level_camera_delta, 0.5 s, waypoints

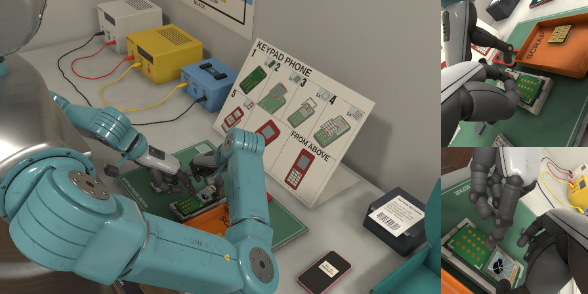R -8 737 771, 0 100 0, -59 0 80, 35, tips 15 13 111, 15 81 112, 6 44 74. L -103 736 754, 3 100 1, -99 3 -15, 0, tips 33 -77 95, 29 -110 121, 5 -40 64. Base. Camera 789, 2 62 79, 100 -4 0

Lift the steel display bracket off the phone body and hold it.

R500508500500500500499t500501498i500499498m500500500 L500508500500500500500t500500500i500500501m500501500 B499500500
